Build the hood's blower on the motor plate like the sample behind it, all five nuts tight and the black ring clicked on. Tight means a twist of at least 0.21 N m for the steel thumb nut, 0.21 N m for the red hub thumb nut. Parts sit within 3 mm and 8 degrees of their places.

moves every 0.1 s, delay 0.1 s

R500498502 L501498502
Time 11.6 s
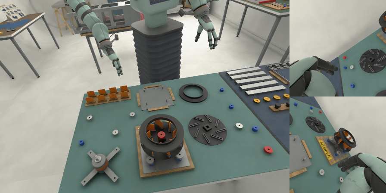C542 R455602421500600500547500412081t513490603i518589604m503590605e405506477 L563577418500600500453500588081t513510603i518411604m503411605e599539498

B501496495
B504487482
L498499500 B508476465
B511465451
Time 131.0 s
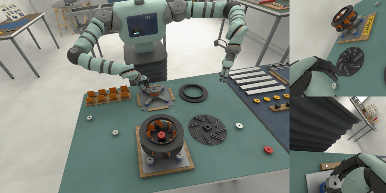C542 R485648434500600499579501561021t514522604i521555606m505556605e401583434 L588615403500600500539500592047t512491604i520431605m505431606e621565493

R499498499500529498500
R499498499500515499500
hold
hold
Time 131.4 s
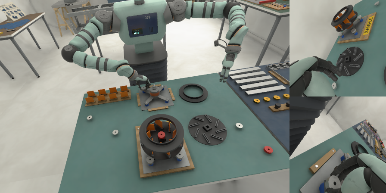C542 R485648434501600500598499519021t513522604i521555606m505556605e394582437 L588615403500600500539500592047t512491604i520431605m505431606e621565493

hold
R499498499499506500500t501524491i497485494m500486494
R498499499499515500500t502528489i497483494m500485494
R498499500499526501500t502529488i497482493m499483493
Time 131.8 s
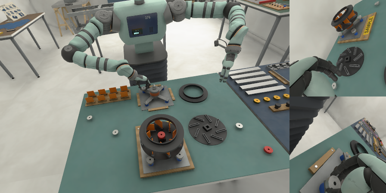C542 R485648434501600500599499514020t513522604i521554605m505556605e393582438 L588615403500600500539500592047t512491604i520431605m505431606e621565493

R498499500499536501500
R498499500499541500500m499482492
R498499499499542500500
R498499499499536500500
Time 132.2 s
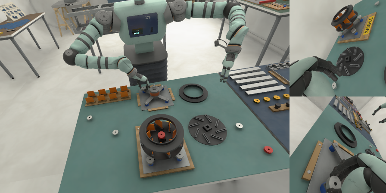C542 R485648435500600500594500466019t511523604i522553605m504557605e390591443 L588616403500600500539500592047t512491604i520431605m505431606e621565493

R497498499499528500500
R497498499499516500500t507529488i496485494
hold
hold
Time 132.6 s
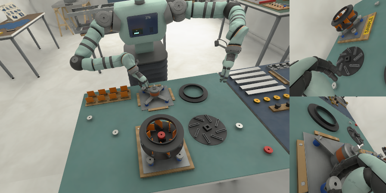C542 R486648435501600501572500431019t509523604i522552605m506557605e393601447 L588616403500600500539500592047t512491604i520431605m505431606e621565493

R496499499499507501500
R497499499499515501500t509529487i495485494
R497498499499520502500
R496498499499523501500
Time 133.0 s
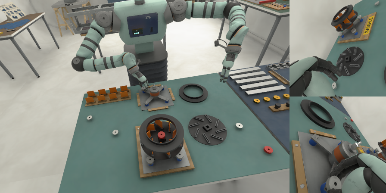C542 R486648435502600501564499423019t509523604i522552605m506557605e394604448 L588616403500600500539500592047t512491604i520431605m505431606e621565493

R496499499499524501500
R496499499499523501500t509529487i497483493
R496499499499515501500
hold
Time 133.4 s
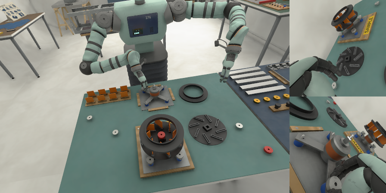C542 R486648435502600501535500406020t510523604i521553605m506557605e402614452 L588616403500600500539500592047t512491604i520431605m505431606e621565493

Rt511530487i496485494m498481491
hold
Rt509523492i497488496m498485494
Rt503508499i499496499m499495499
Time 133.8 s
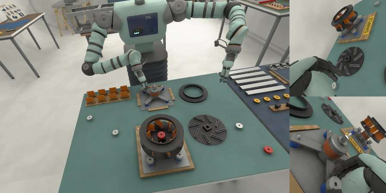C542 R486648434502600500531500405019t510523604i521552605m506557605e403615452 L588616403500600500539500592047t512491604i520431605m505431606e621565493

Rt499500500i501500500m500501500
Rt500499500i500501500
R496498500t500499500i500502500m500502500
Rt500498499i499502499m500502499
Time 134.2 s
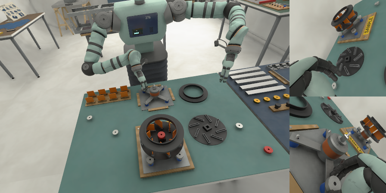C542 R485648434502600500530500405024t510520604i523555606m506559606e403615452 L588616403500600500539500592047t512491604i520431605m505431606e621565493

R498496501t500495499i499506499m500505499e501497496
R498488500500499501500t502490500i499512499m500510500
R496481495500498501500t502490500i499515499
R489481480500492501500t502493501i498509500m499506500
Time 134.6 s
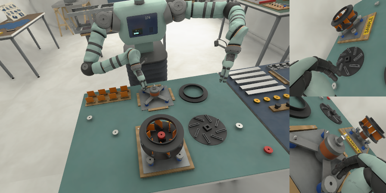C542 R484645434501600500531500405038t511514604i522564605m506566605e403614451 L588616403500600500539500592047t512491604i520431605m505431606e621565493

R480486464500486500500i498503501m499502500
R474491452500482500500i499499501
R471496446500480500500t501500500
R470499444500480500500
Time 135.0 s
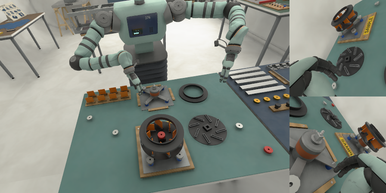C542 R476641416499600501551501414048t512509604i520570606m505570605e392601447 L588616403500600500539500592047t512491604i520431605m505431606e621565493

R470500444499480500500
R470500443499479499500
R470500444499479499500
R470500444499480500500
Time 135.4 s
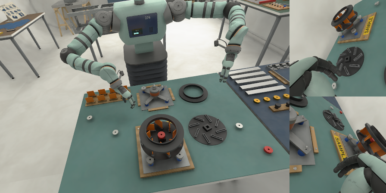C542 R464641391499600501575501434047t513509604i520569606m505570605e385589446 L588615403500600500539500592047t512491604i520431605m505431606e621565493

R470502444499480501500
R472505447499481500500
R475508452499482500500
R482513467499487500500
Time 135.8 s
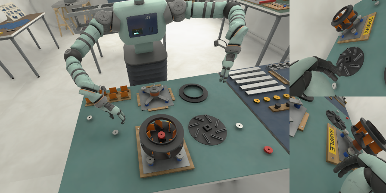C542 R452643366500600501591500458047t513509604i520569606m505570605e394587439 L588616403500600500539500592047t512491604i520431605m505431606e621565493

R491516484499492501500
R496511495
hold
hold
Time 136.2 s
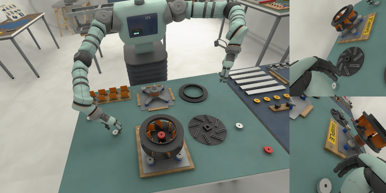C542 R449649358500600500595500467047t513509604i520569606m505570605e409590433 L588616403500600500539500592047t512491604i520431605m505431606e621565493

hold
hold
R500499502
R500501502500499500500t500505500i500496500m500495500
R500505503
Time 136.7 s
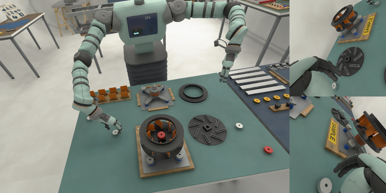C542 R449649358499600500595501467047t513509604i520569606m505570605e409590433 L588616403500600500539500592047t512491604i520431605m505431606e621565493

R500508503t500505500i500495500m500495500
R500510502t500504500i500495500m500495500
R500510502t500504500i500494500m500495500
R500507502t500504500i500494500m500495500
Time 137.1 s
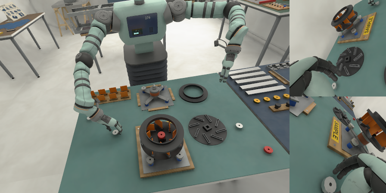C542 R449653359499600500595501468037t513514604i520564606m505564605e411592433 L588615403500600500539500592047t512491604i520431605m505431606e621565493

R500503502t500504500i500494500m500494500
Rt500504500i500494500m500494500
Rt500504500i500494500m500494500
Rt500504500i500494500m500494500
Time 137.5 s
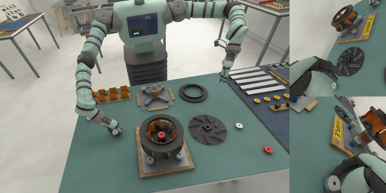C542 R449655359499600500595501468026t513519604i520557606m505557606e412593433 L588616403500600500539500592047t512491604i520431605m505431606e621565493

Rt500502499i500498499m500499499
Rt500507499i499497499m500498499
Rt501511497i499496498m500496497
Rt501512498
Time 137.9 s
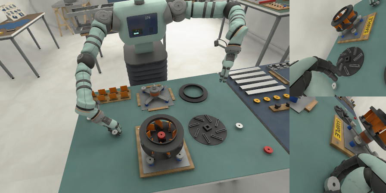C542 R449655359499600500595501468024t513518604i520555606m505555606e412593433 L588616403500600500539500592047t512491604i520431605m505431606e621565493

Rt501512498i499494499m500494498
R500498503i499494499
hold
hold
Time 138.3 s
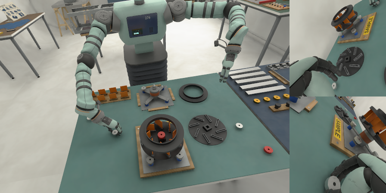C542 R449655359499600500595501468022t513520605i520555606m506555605e412593433 L588616403500600500539500592047t512491604i520431605m505431606e621565493

R502488504500497500500
R507479509500492500500
R517474521500483499500
R526473533500473499500
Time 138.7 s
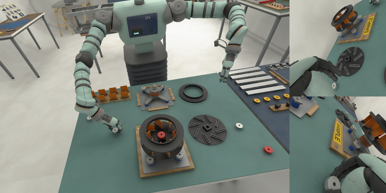C542 R450651361499600500596501473022t513520605i520554606m506555605e410591433 L588616403500600500539500592047t512491604i520431605m505431606e621565493

R533474540500466500500
R537476543501463500500
R538478545501461500500
R538479545501460500500
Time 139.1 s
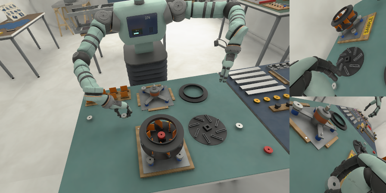C542 R463640377499600499598501520022t513520605i520554606m506555605e407590433 L588615403500600500539500592047t512491604i520431605m505431606e621565493

R538478545501461500500e523490489
R539478545501461500500e526489489
R539479545501461499500e531489489
R538480545501461499500e536489489
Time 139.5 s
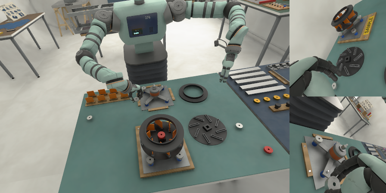C542 R480632396499600499570501571022t513520605i520554606m506555605e415586430 L588615403500600500539500592047t512491604i520431605m505431606e621565493

R538478545501461500500e540487490
R538479545501461500500
R539480545501460500500
R538484545500461500500
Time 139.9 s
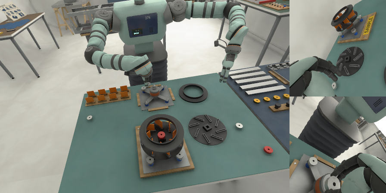C542 R496624416500600499519501598022t513520605i520554606m506555605e431581426 L588616403500600501539500592047t512491604i520431605m505431606e621565493

R535499542500464500500
R530516537501469500500
R521534527501478500500
R512545517500486499500e524525514
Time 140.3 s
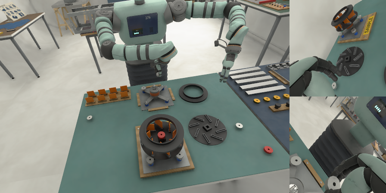C542 R511624434500600500466500594022t513520605i520554606m506555605e452578429 L588616403500600500539500592047t512491604i520431605m505431606e621565493

R504539508500493499500
R500527503
R499514502499500499500
R499505501
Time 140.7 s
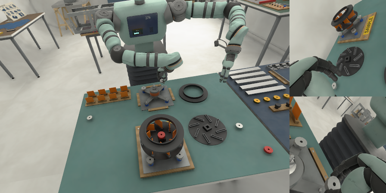C542 R515641438500600501453499588022t513520605i520554606m506555605e459588434 L588616403500600500539500592047t512491604i520431605m505431606e621565493

hold
hold
R499498501
hold
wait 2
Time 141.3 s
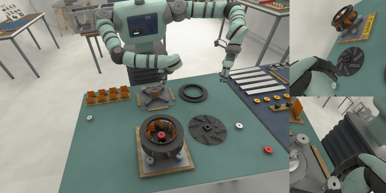C542 R515642438500600500453500588022t513520605i520554606m506555605e458589434 L588616403500600500539500592047t512491604i520431605m505431606e621565493

hold
R498498501
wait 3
R499505501
R499511501
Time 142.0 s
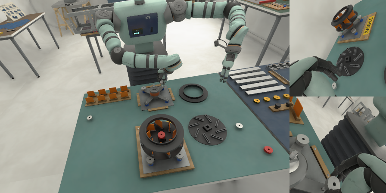C542 R515642438500600500453500588022t513520605i520554606m506555605e458589434 L588616403500600500539500592047t512491604i520431605m505431606e621565493

R498511500
R498508500
R499504501500500500500
hold
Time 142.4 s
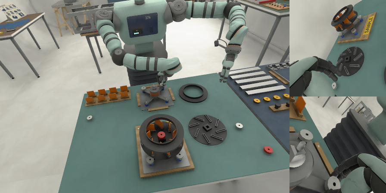C542 R514647438500600500453500588022t513520605i520554606m506555605e459593436 L588616403500600500539500592047t512491604i520431605m505431606e621565493

hold
R499500501500508500500
R499500501500518500500
R499500501500532500500
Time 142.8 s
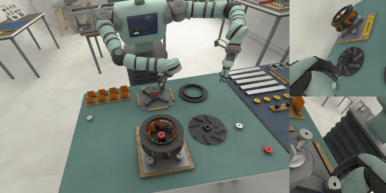C542 R515648438500600500458500591022t513520605i520554606m506555605e458593436 L588616403500600500539500592047t512491604i520431605m505431606e621565493

R499500502500546500500
R499500501500552500500
R499500501500553500500
R499500501500553500500
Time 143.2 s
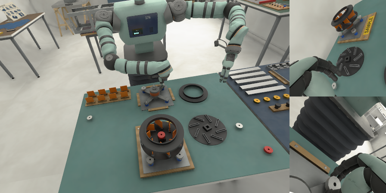C542 R515648438499600499517501599022t512520605i520554606m506555605e444599434 L588616403500600500539500592047t512491604i520431605m505431606e621565493

R499500500500553499500e458521512
R499500500500554499500
R499500500500554499500
R499500500500553499500e476517517
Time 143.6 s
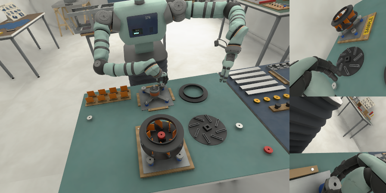C542 R515648439499600499583501556022t512520605i520554606m506555605e427606438 L588616403500600500539500592047t512491604i520431605m505431606e621565493

R499500500500553499500
R498500500500553500500e497526523
R498500500500551500500
R499500500499542499500
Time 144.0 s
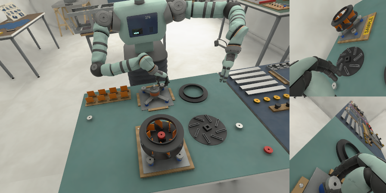C542 R515648438499600500598501481022t512521605i520554606m506556606e420615445 L588616403500600500539500592047t512491604i520431605m505431606e621565493

R498500501499530499500
R498500501500517499500
R498500500500506500500
hold
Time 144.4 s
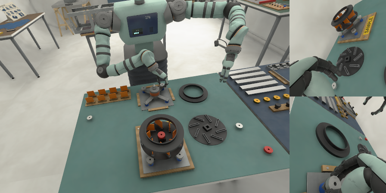C542 R515648438500600501579500439022t512521605i520555606m506556606e424623453 L588616403500600500539500592047t512491604i520431605m505431606e621565493

Rt502511497m499493498
R498500501t502508498i499496499m499495499
Rt500503500i500498500m500498500
R497500501t500499500i500501500m501500500
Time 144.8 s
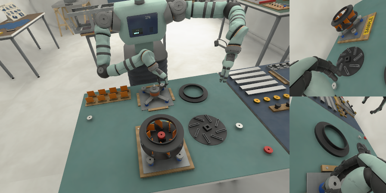C542 R515648438500600500579500438022t513521604i520555606m505556606e425623453 L588616403500600500539500592047t512491604i520431605m505431606e621565493

R497500501500499500500t500498500i500501500m501501500
R498500501500497500500t500498500i500502500m500502500
R498499501500494500500t500497500i500502500m500502500
R499499501500489500500t500495500i499506499m500505499
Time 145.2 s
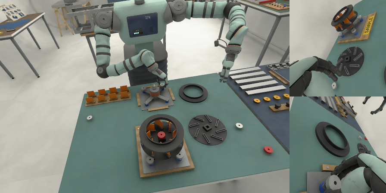C542 R515648438500600500580500440026t513519605i521557606m506558606e424622453 L588616403500600500539500592047t512491604i520431605m505431606e621565493

R499499501500477500500i499508499m500506499
R499499501500464500500i499506499m500504499
R499498500500454500500t500499500i500502500e491472475
R499498500500448500500
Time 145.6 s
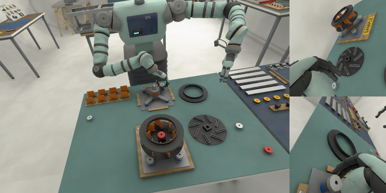C542 R515648438499600500596501470036t513515605i520564605m506564605e420616447 L588615403500600500539500592047t512491604i520431605m505431606e621565493

R499498500501445500500e511475478
R499497500501445499500
R500497501501445499500
R500497501501445500500
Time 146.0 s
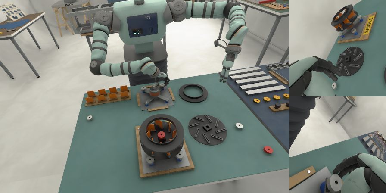C542 R515648438499600499588501548037t513515605i520564605m506564605e424605438 L588616403500600500539500592047t512491604i520431605m505431606e621565493

R500498501500445500500
R499498502500445500500
R499498501500446500500
R499498501500445500500
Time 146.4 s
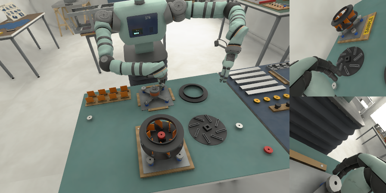C542 R515648438500600500524500597037t513515605i520564605m506564605e442598434 L588616403500600500539500592047t512491604i520431605m505431606e621565493

R499498502499445501500
R499498501499445501500
R499498501499446500500
R499498501499446500500e527480506
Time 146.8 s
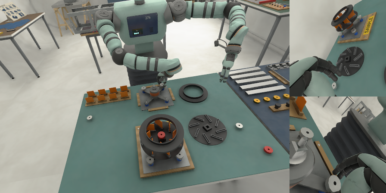C542 R515648438500600501444500583037t513515605i520564605m506564605e461591436 L588616403500600500539500592047t512491604i520431605m505431606e621565493

R499499501499445500500e523474502
R498499501499445500500e515478501
R498498501499446500500
R499498500500448500500e499495498
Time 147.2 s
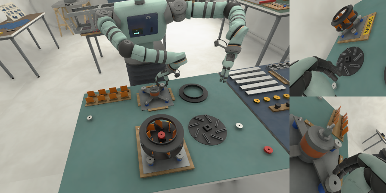C542 R515648438501600500401501515037t513515605i520564605m506564605e470582437 L588616403500600500539500592047t512491604i520431605m505431606e621565493

R499499501500458500500
R499498501500471500500
R499498501500485500500
hold
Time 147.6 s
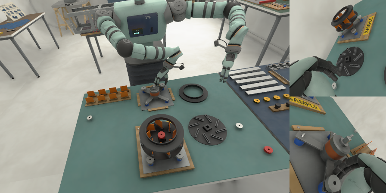C542 R515648438500600501412500453037t513515605i520564605m506564605e467581436 L588616403500600500539500592047t512491604i520431605m505431606e621565493

hold
R500498501t500504500i500497500m500497500
R499497501t500506500i500495500m500495500
R499497501500501500500i500495500
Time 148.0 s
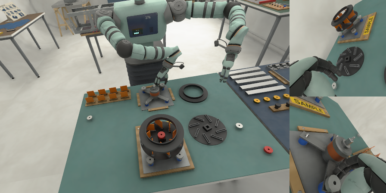C542 R515648438500600500414500450036t513515605i520563605m506564605e467582436 L588616403500600500539500592047t512491604i520431605m505431606e621565493

R499498500500502500500t500505500i500494500m500495500
R499498501500504500500t500505500i500494500m500495500
R499498501500507500500t500499500i500494500m500495500
R499498500500512500500t500499500i500499500m500497500
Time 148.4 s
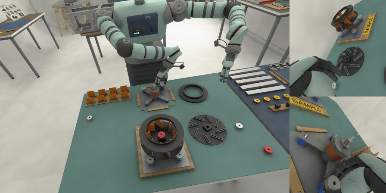C542 R515647438500600500412500453025t513520605i520557606m506558605e468581436 L588616403500600500539500592047t512491604i520431605m505431606e621565493

R499499501500518500500t501508498i499496499m499497499
R499499501500528500500t502518496i499494498m499495498
R499498501500539500500t503523493i499490497m499492496
R499498501500547500500t503521494
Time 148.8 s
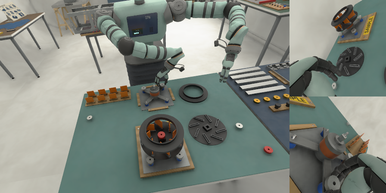C542 R515647438500600500402500480023t512520605i520556606m505556605e471578437 L588616403500600500539500592047t512491604i520431605m505431606e621565493

R498498501500552500500t503518495m500492497
R498498501499554500500t502515496i498491498m500493498
R498498501499555499500t503518495i498491497m500492497
R499498501500554499500t502516496i498492498m500493498e473509489
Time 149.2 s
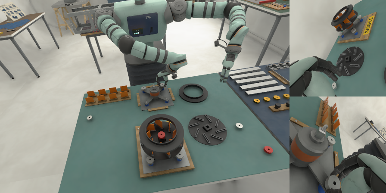C542 R515647438500600500416500554022t512521605i521555606m505556605e470577436 L588616403500600500539500592047t512491604i520431605m505431606e621565493

R499499501501554500500
R499499501500554500500t502515496
R499498501500554500500
R499498501500554499500t502517495i498491497m500492497
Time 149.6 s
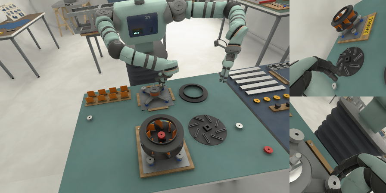C542 R515647438499600499483501598022t512522605i520556606m505556605e456580430 L588616403500600500539500592047t512491604i520431605m505431606e621565493

R499499501500554499500t502516495m500493497
R499499501500555499500t502518495m499492497
R499499500500553499500t503519494i498490497m499491497e464486496
R499499500500546499500t503520494
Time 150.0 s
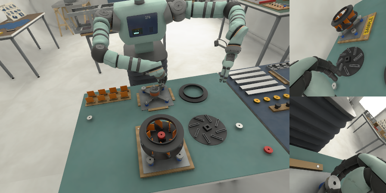C542 R515648438499600499561501579022t513522604i520556605m506556605e435580426 L588615403500600500539500592047t512491604i520431605m505431606e621565493

R499499500499540500500
R499499500499537500500i499489497
R499499501500534500500
R499499502501532500500
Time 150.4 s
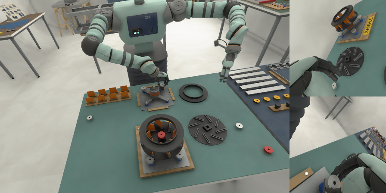C542 R515648438499600499597501526021t514522605i520556605m505556605e430567424 L588615403500600500539500592047t512491604i520431605m505431606e621565493

R499499502500532499500
R499499501499538500500
R499499501499548500500
R499499500499554500500e513539510
